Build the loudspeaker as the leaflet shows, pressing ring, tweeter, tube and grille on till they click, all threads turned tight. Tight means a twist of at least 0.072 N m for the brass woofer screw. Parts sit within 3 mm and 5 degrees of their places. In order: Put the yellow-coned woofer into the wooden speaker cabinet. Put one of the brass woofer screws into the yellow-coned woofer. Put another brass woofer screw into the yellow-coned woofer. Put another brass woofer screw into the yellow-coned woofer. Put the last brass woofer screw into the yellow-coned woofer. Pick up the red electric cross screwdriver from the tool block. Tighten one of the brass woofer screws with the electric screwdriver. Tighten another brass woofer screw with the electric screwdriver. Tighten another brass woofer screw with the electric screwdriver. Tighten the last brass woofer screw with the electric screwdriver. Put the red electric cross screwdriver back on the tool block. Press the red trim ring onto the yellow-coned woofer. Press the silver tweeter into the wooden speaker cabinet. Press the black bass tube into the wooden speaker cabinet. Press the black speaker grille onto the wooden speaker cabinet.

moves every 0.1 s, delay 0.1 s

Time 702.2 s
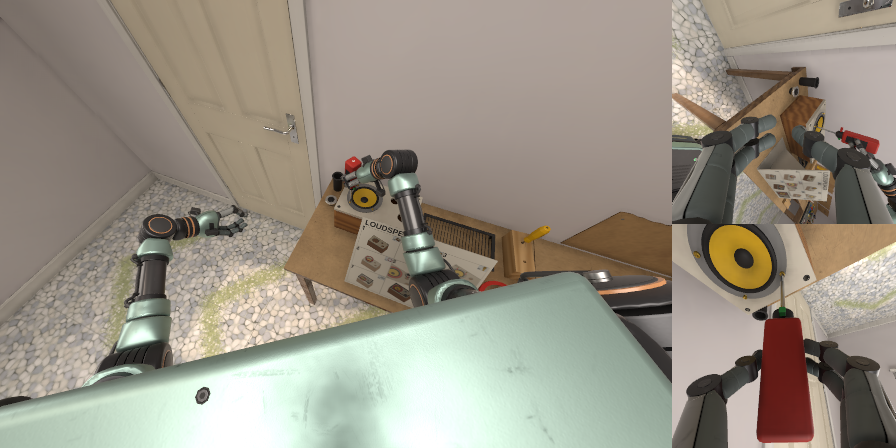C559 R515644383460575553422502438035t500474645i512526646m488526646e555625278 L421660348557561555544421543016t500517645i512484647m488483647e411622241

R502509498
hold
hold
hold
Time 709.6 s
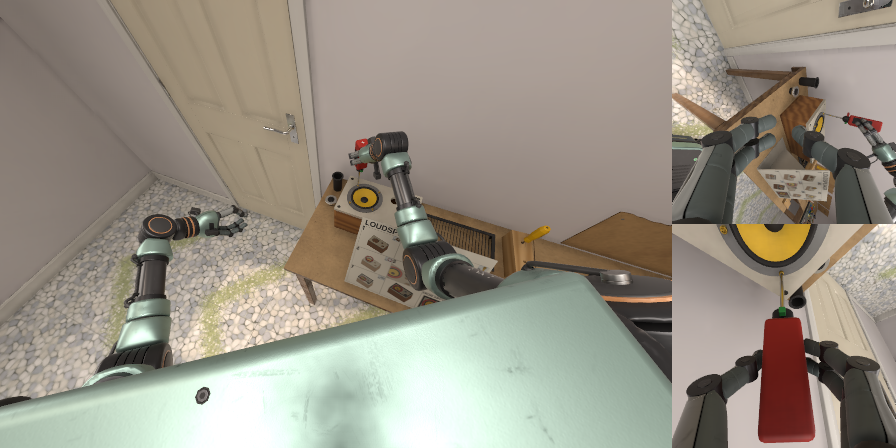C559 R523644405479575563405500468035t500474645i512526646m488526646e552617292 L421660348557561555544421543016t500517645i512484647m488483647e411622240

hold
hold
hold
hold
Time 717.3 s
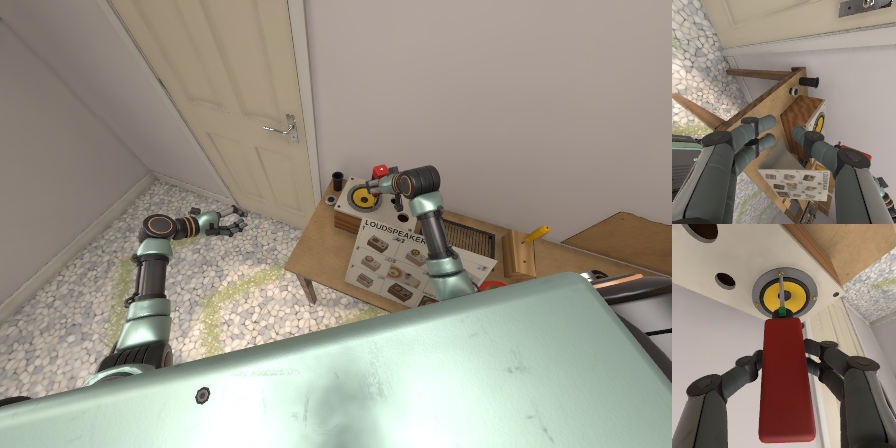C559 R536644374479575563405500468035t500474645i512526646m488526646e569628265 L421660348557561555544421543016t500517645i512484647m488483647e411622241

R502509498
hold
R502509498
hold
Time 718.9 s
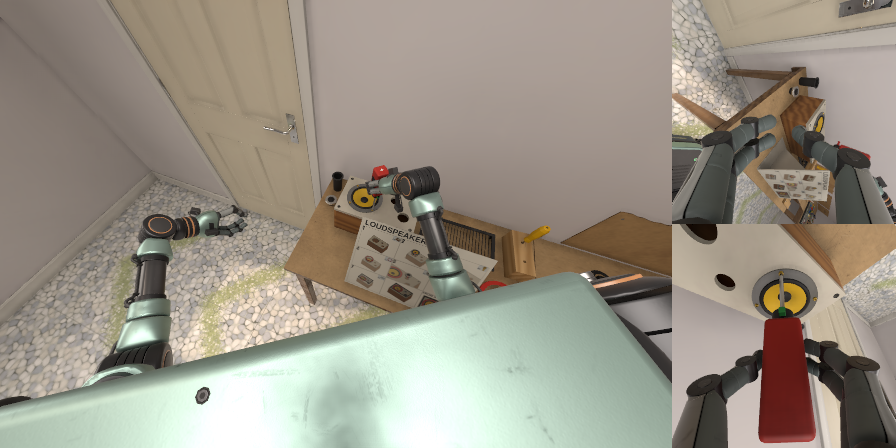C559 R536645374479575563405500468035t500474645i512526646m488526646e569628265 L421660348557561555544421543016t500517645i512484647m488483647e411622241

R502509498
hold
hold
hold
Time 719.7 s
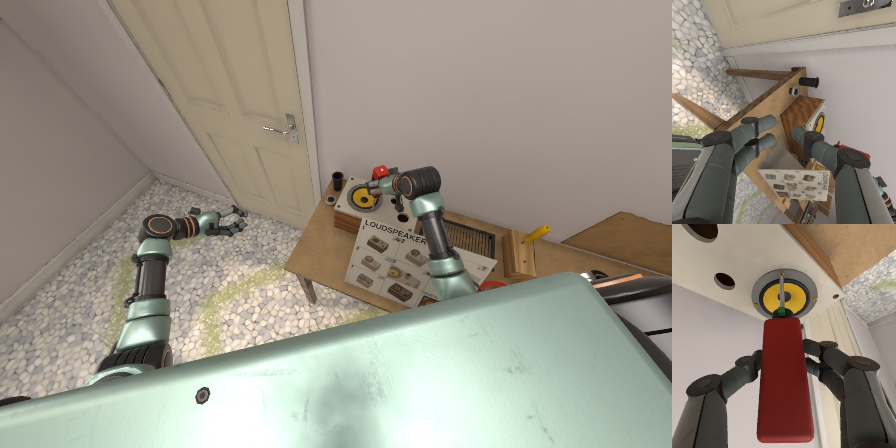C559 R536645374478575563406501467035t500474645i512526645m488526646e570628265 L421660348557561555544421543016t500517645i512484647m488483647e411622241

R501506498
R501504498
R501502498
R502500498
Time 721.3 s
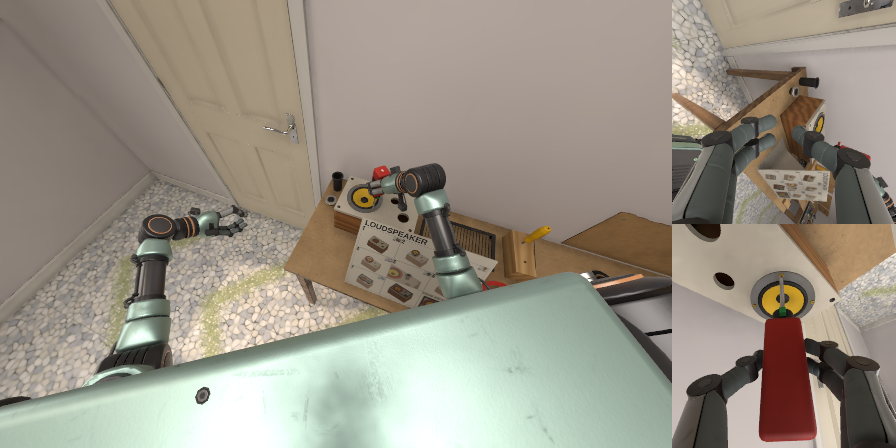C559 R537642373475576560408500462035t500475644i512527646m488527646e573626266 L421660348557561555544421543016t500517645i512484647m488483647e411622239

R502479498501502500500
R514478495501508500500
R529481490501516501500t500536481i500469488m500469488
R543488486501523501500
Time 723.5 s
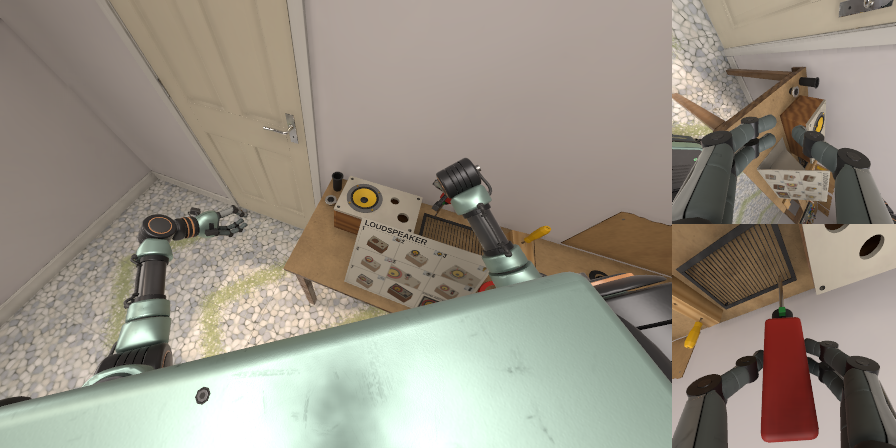C559 R593640363543576548426499567035t500475644i512527647m488527646e599617264 L421660348557561555544421543016t500517645i512484647m488483647e411622240

hold
hold
B502499496
B507496483
B514492464
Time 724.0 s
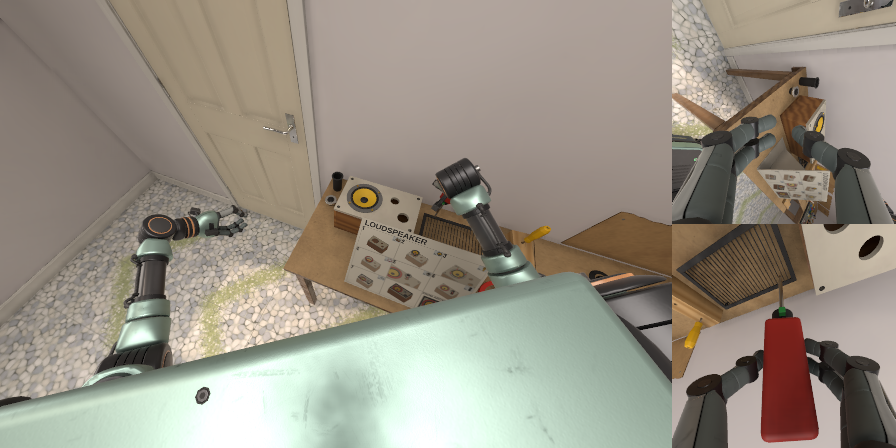C559 R593639363543576549426499567035t500475644i512527647m488527646e599617265 L421660348557561555544421543016t500517645i512484647m488483647e411622241

B520488448
B524486439
B526485436
B525486439
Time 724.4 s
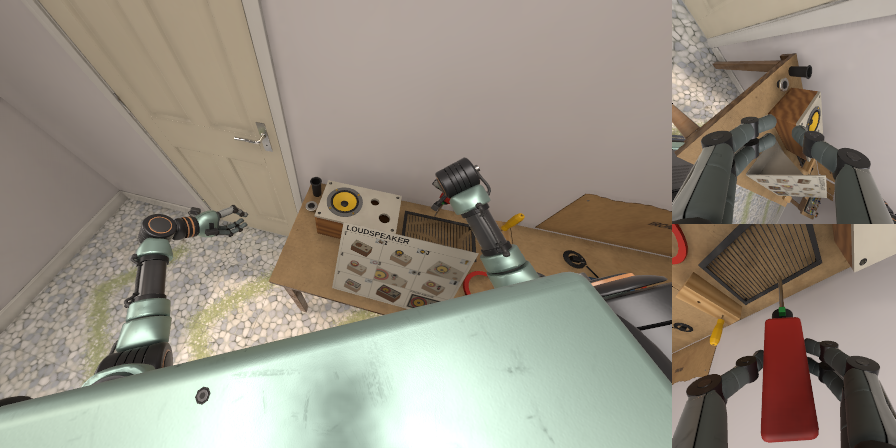C559 R593640363543576548426499567035t500475644i512527647m488527646e598617264 L421660348557561554544421543016t500517645i512484647m488483647e411622240

B520488449
R499495494500500500500 B514492463
B506496482
hold
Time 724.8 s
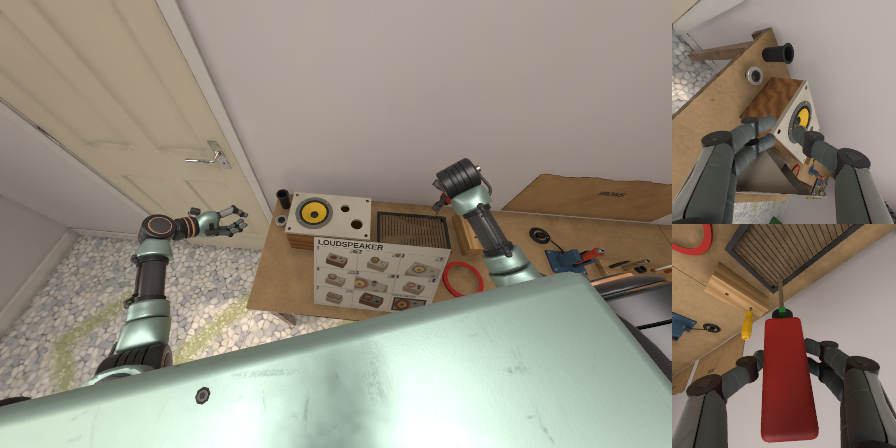C559 R592640362542577548426499567035t500475644i512527647m488527646e599616262 L421660347557562554544421543016t500517645i512484647m488483647e410622238

hold
hold
hold
hold
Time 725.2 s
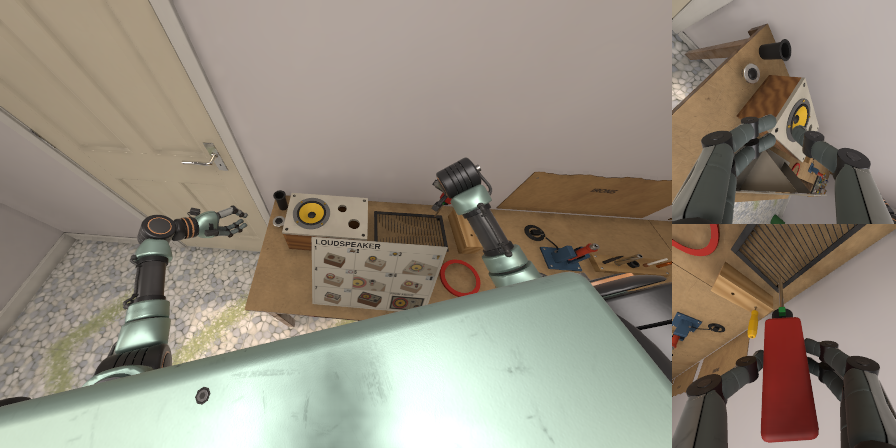C559 R593639363543577548426499567035t500475644i512527647m488527646e599617265 L421660348557561555544421543016t500517645i512484647m488483647e411622240

hold
hold
hold
hold
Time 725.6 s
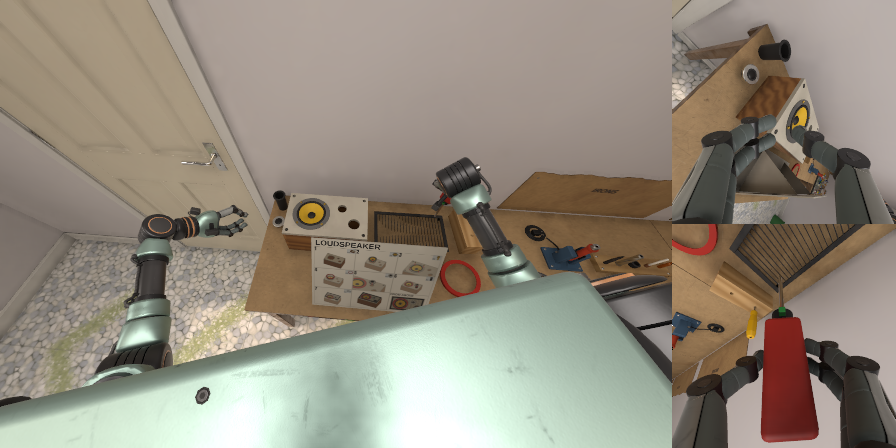C559 R592640363542577548426499567035t500475644i512527647m488527646e598616264 L421660348557561554544421543016t500517645i512484647m488483647e411622239

hold
hold
hold
R500499499t500536483
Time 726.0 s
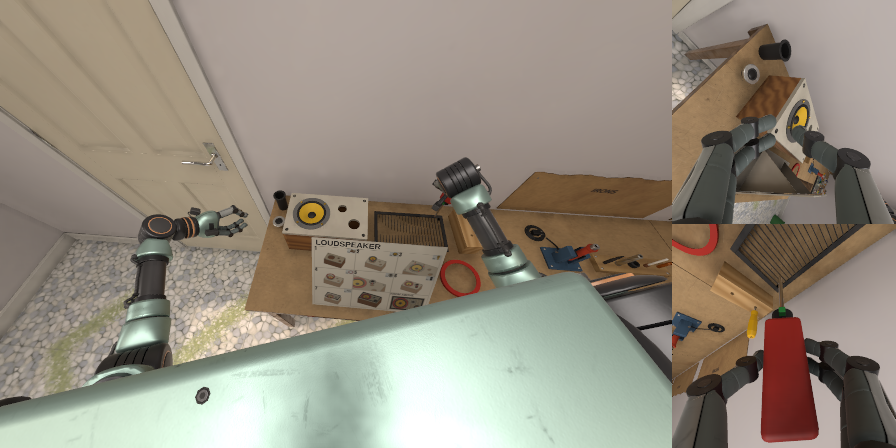C559 R593640363543577548426499567035t500475644i512527647m488527646e599617265 L421660348557561555544421543016t500517645i512484647m488483647e411622240

hold
L500499498
hold
hold
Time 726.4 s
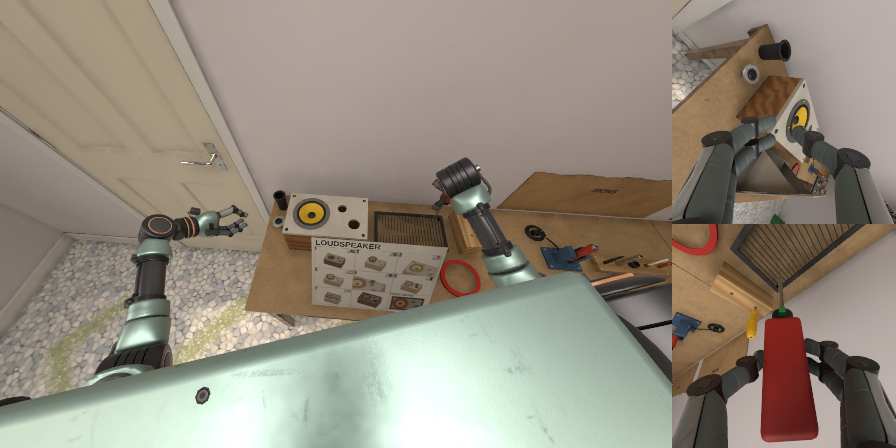C559 R593640363543577548426499567035t500475644i512527647m488527646e599617264 L421660348557561555544421543016t500517645i512484647m488483647e411622240

R509501497500504500500
R519506496500509500500
R532511495500514500500 L500499499
R540515494500518500500
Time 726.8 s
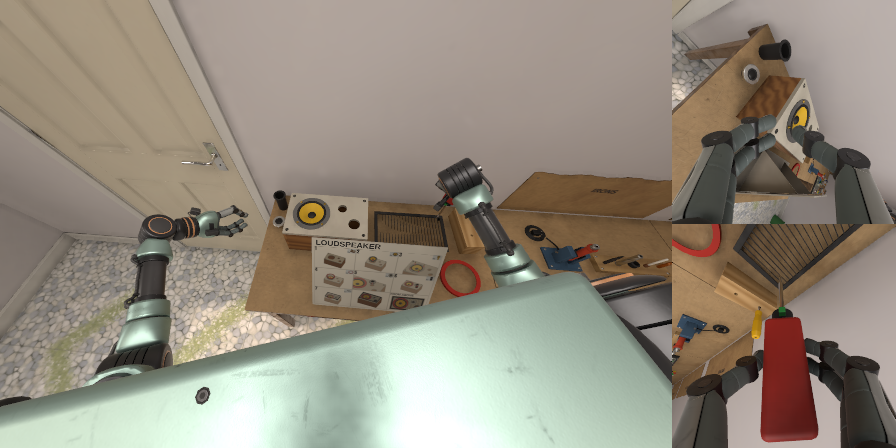C559 R598642362546577544432499574035t500475644i512527647m488527646e602614265 L421660348557561555544421543016t500517645i512484647m488483647e411622240

R545518493500523500500
R547520493500526500500
R547517493500524500500
R548515492500521500500
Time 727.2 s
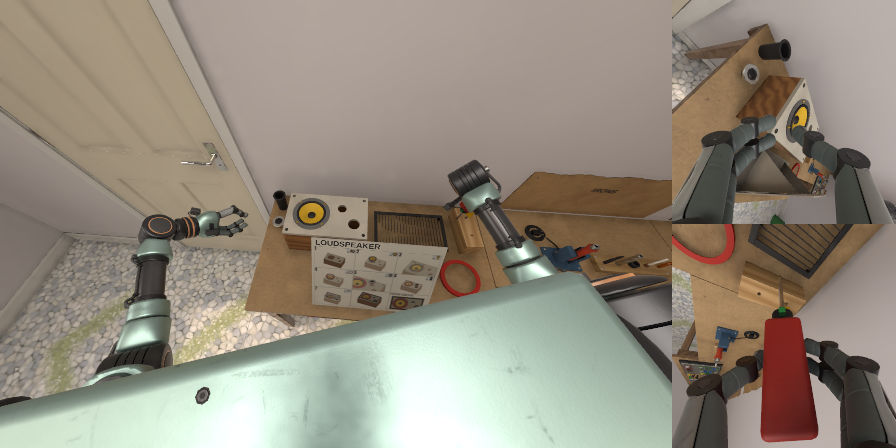C559 R620652359559577524464499593035t500475644i512527647m488527646e605611268 L421660348557561555544421543016t500517645i512484647m488483647e411622240

R545514493500517499500
R542514493500513499500
R529513494500509499500
R515511496500505499500
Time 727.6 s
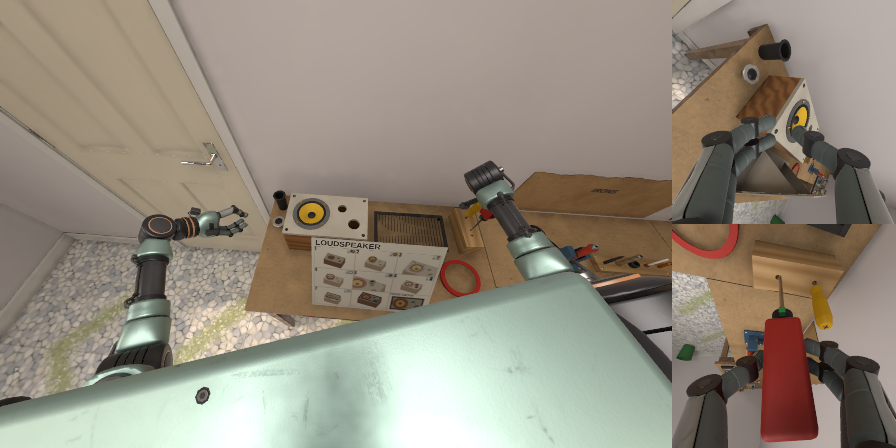C559 R637658357563577512482500598035t500475644i512527647m488527646e608607271 L421660348557561555544421543016t500517645i512484647m488483647e411622239

R505507498
hold
hold
R499497498500500500500
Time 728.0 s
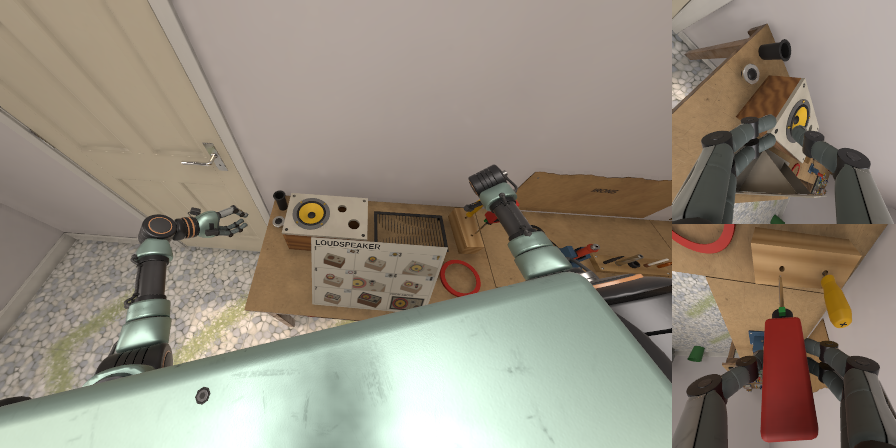C559 R639661357564576510485500599035t500475644i512527647m488527646e607608272 L421660348557561554544421543016t500517645i512484647m488483647e411622239

R499498498
hold
hold
hold
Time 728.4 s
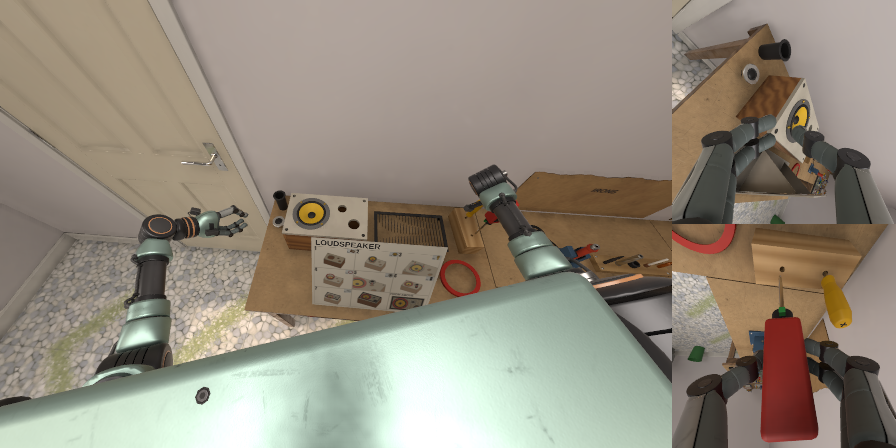C559 R639661357564577509485500599035t500475644i512527647m488527646e607608272 L421660348557561555544421543016t500517645i512484647m488483647e411622239

hold
hold
R499497498
hold
R499497499
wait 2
R498502499501500500500
R498507499502500499500
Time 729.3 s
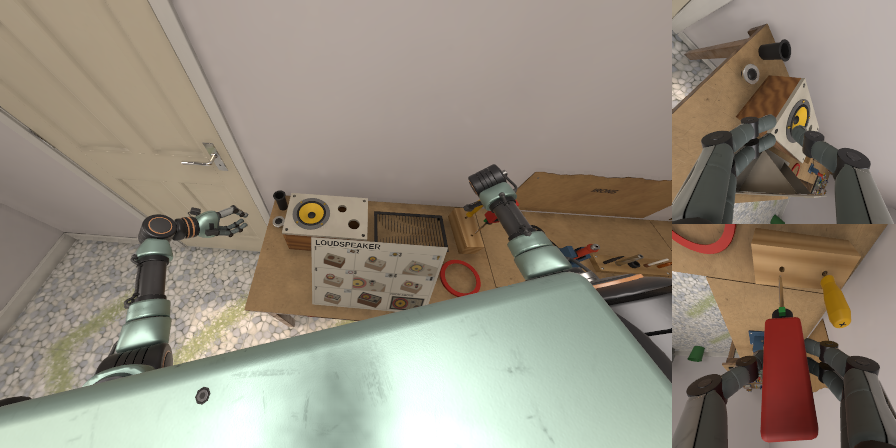C559 R639662357564576510485499599035t500475644i512527647m488527646e607608272 L421660348557561555544421543016t500517645i512484647m488483647e411622239

R499508498502500499500
R499507498
R499506499
R499506499
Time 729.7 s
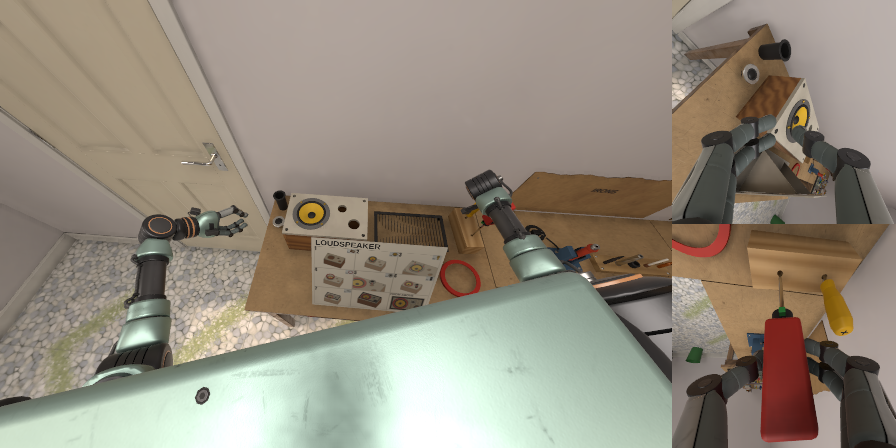C559 R639665357564576511485498599035t500475644i512527647m488527646e605610271 L421660348557561555544421543016t500517645i512484647m488483647e411622240

R499508499
R498511498
R498515498
R499519499
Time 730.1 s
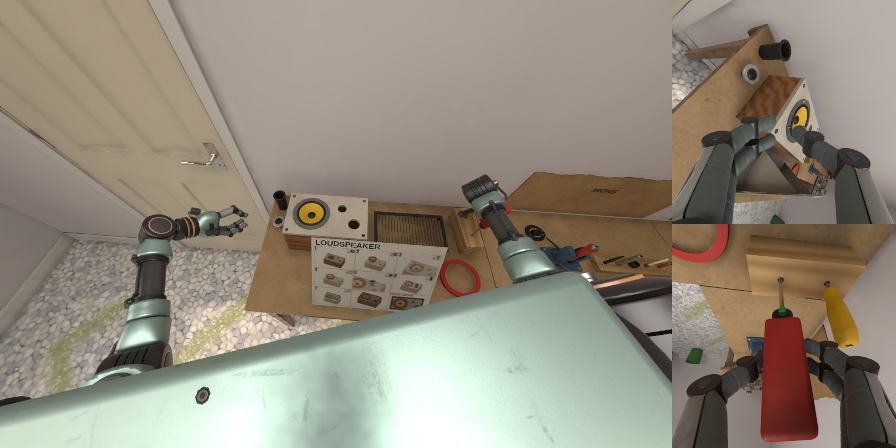C559 R639671357564576511485498599035t500475644i512527647m488527646e602612272 L421660348557561555544421543016t500517645i512484647m488483647e411622239

R499521499
R499519498
R499515498
R499509499
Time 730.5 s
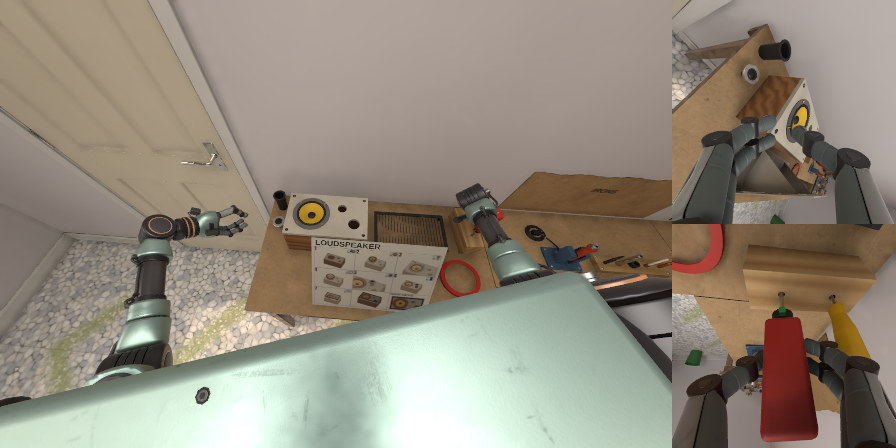C559 R639680357564576511485498599035t500475644i512527647m488527646e598614273 L421660348557561555544421543016t500517645i512484647m488483647e411622239

R499504499
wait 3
Rt500519493i500483495m500483495
Rt500499500i500499500m500499500
Rt500499500i500501500m500501500
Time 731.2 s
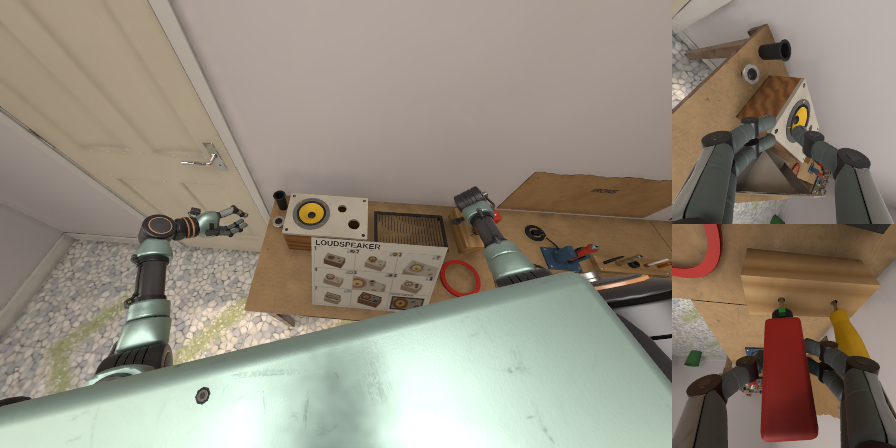C559 R639682357564576511485498599036t500474645i512527647m488527646e597615274 L421660348557561555544421543016t500517645i512484647m488483647e411622239

Rt500498500i500503500m500503500
Rt500498500i500504500m500504500
Rt500493500i500508500m500508500
Rt500485500i500513500m500513500
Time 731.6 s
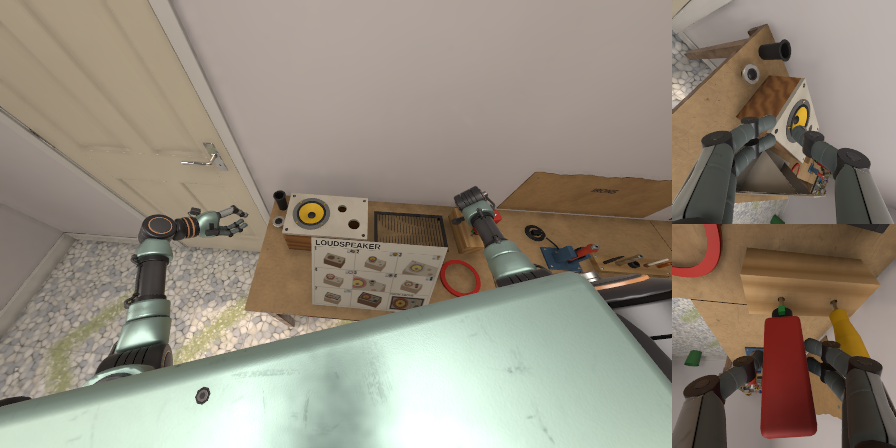C559 R639681357564576511485498599045t500469645i512532647m488532647e597615274 L421660348557561555544421543016t500517645i512484647m488483647e411622240

hold
hold
hold
hold
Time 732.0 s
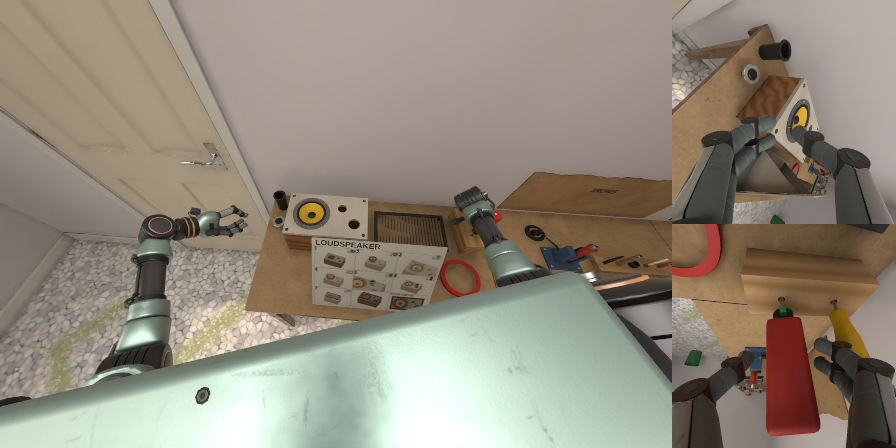C559 R639681357564576511485498599069t500456645i512542647m488542647e597615274 L421660348557561555544421543016t500517645i512484647m488483647e411622240

Rt500499501
R497496498
R493491497
R489485497
R486482497
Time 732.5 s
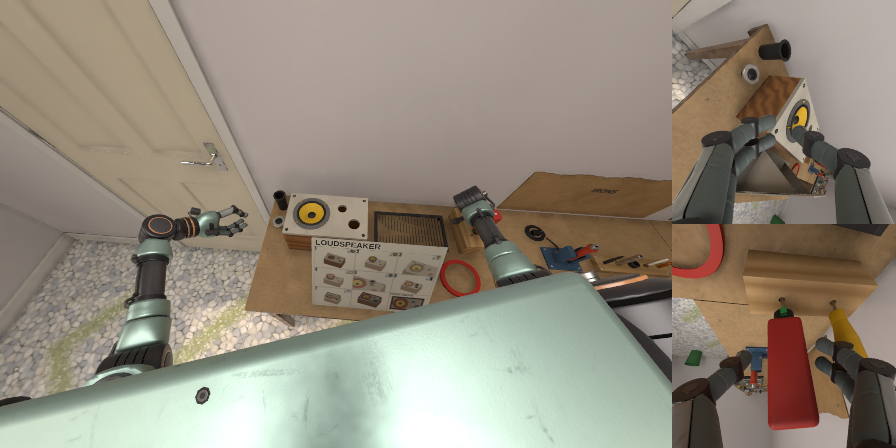C559 R636678356564576511485498599070t500455646i512542647m488543647e598615272 L421660348557561555544421543016t500517645i512484647m488483647e411622240

R484481496
R484481496
R484480497
R484480496
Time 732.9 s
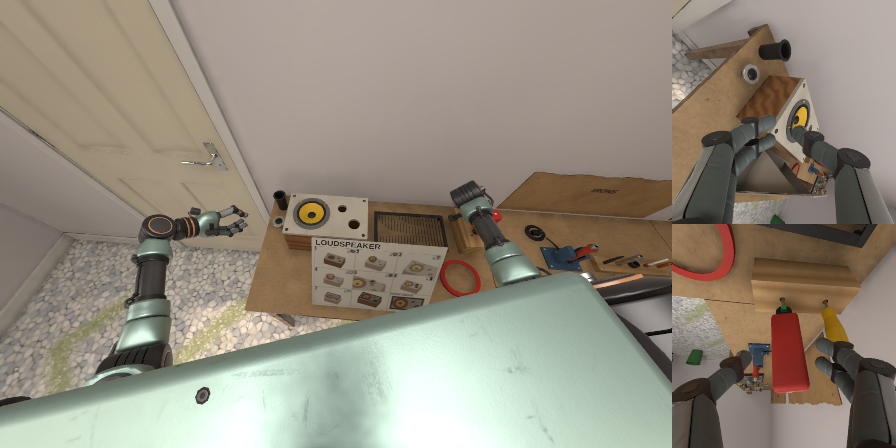C559 R630670355564576511485498599070t500456646i512542647m488543647e599615270 L421660348557561555544421543016t500517645i512484647m488483647e411622240

R487480496
R493480498
R498484499
R499491499
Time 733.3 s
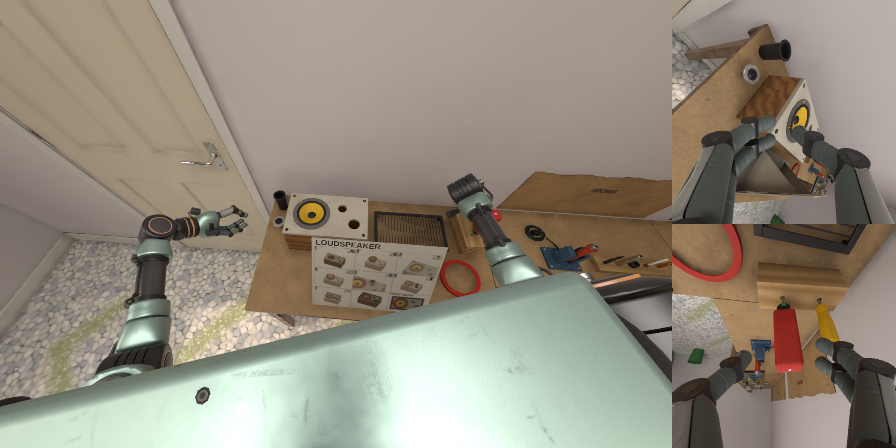C559 R626663355564576511485498599070t500456646i512542647m488543647e600614269 L421660348557561555544421543016t500517645i512484647m488483647e411622240

hold
R500499499
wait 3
R501499499
hold
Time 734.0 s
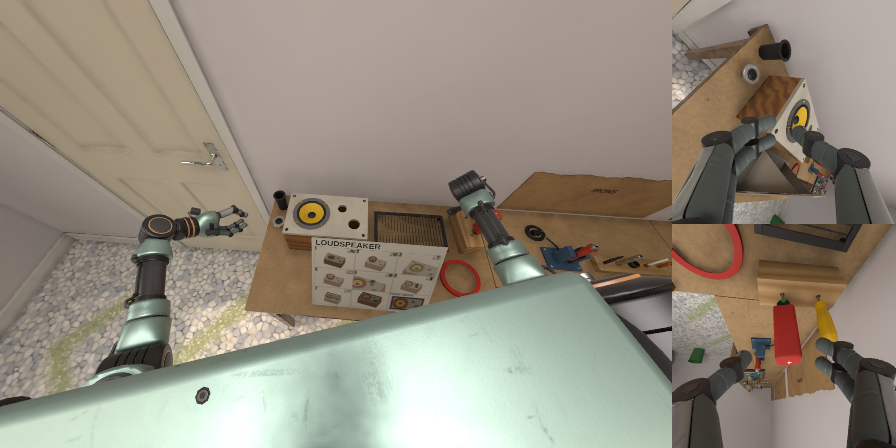C559 R626663355564576511485498599070t500456646i512542647m488543647e600614269 L421660348557561555544421543016t500517645i512484647m488483647e411622240

hold
hold
Rt500497500i500504500m500504500
Rt500482500i500519500m500519500
Rt500461493i500539494m500538494
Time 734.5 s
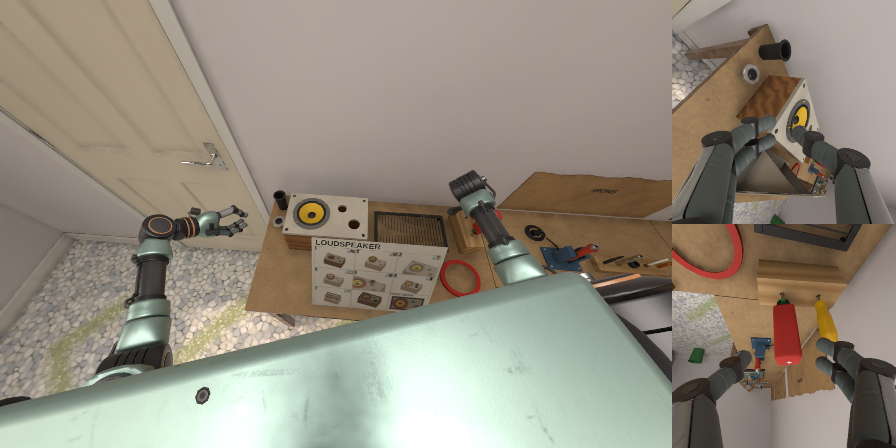C559 R626663355564576511485498599090t500446646i512553647m488553647e600614269 L421660348557561555544421543016t500517645i512484647m488483647e411622240

Rt500451483i500551484m500551484
Rt500461482
Rt500477485i500525485m500525485
Rt500490492i500511492m500511492
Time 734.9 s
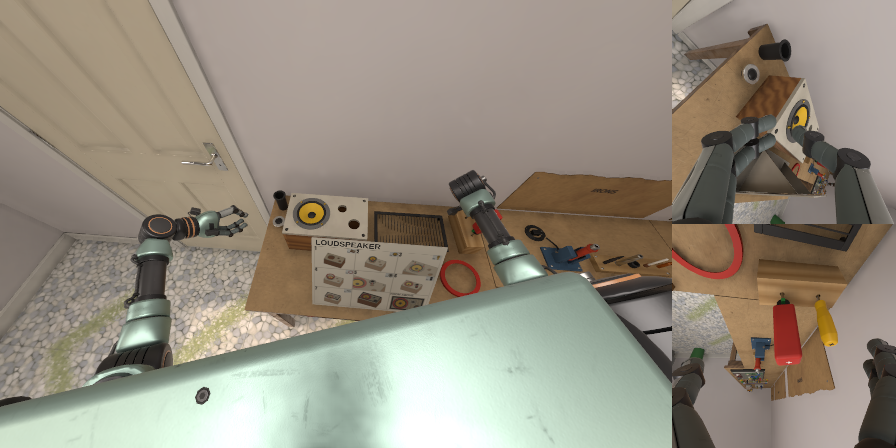C559 R626663355564576511485498599126t500401629i512599631m488598631e600614269 L421660348557561555544421543016t500517645i512484647m488483647e411622240

hold
hold
R499489498503503503500t500504504i500494504m500494504
R499479497506506507500t500505504m500494503
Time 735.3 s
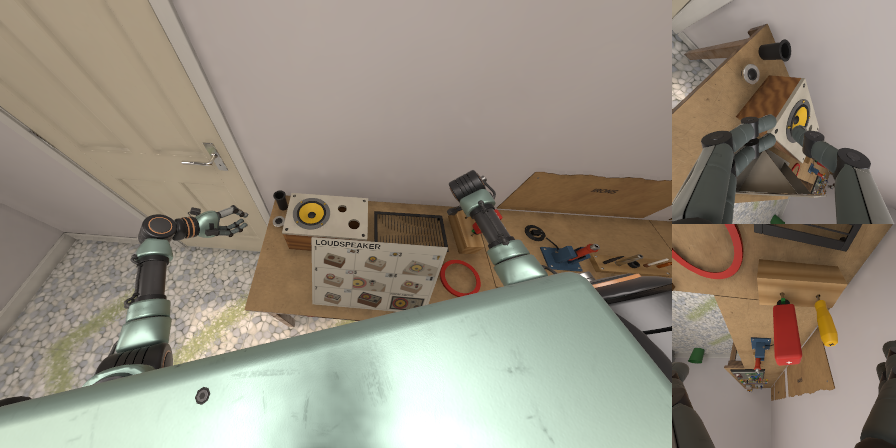C559 R626660355562577512488495599126t500400628i512599631m488598631e602613269 L421660348557561555544421543016t500517645i512484647m488483647e411622240

R499469491508512511500t500505504m500494503
R498466482508518515500t500504503i500499501m500499501
R496476469506523515500t500511507i500493504m500494504
R495490459502525514500t500503502i500498501m500497502
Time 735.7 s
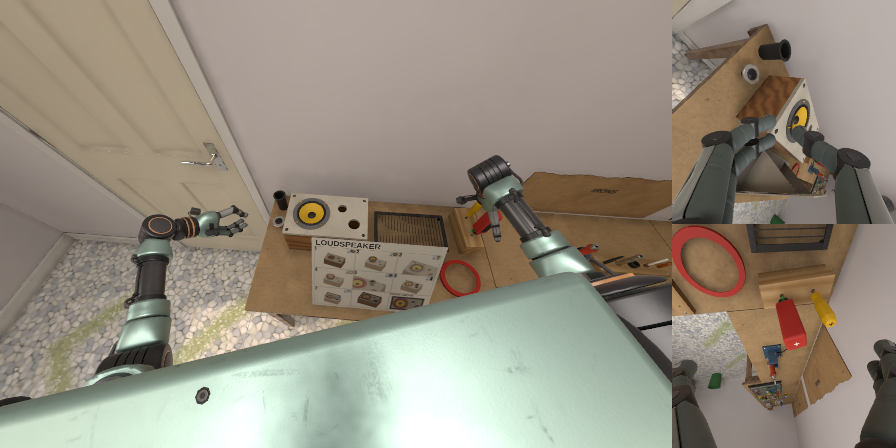C559 R625650348550586507512485598126t500406632i512595634m488594634e617599267 L421660348557561555544421543016t500517645i512484647m488483647e411622240

R494506454499524511500t500507505i500493504m500492505
R494516454497522508500t500496498i500502499m500503498
R495526456496521507500i500502498
R496531460497519507500
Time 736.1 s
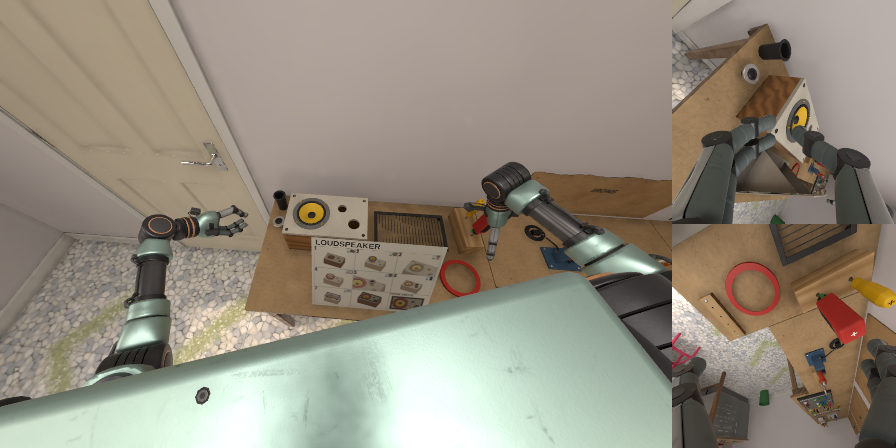C559 R622656329539592490544491589126t500407633i512592635m488592635e627588262 L421660348557561555544421543016t500517645i512484647m488483647e411622240

R498537465500518508500
R501541472503517509500t500499499
R503547481506515511500
R504549490508512512500
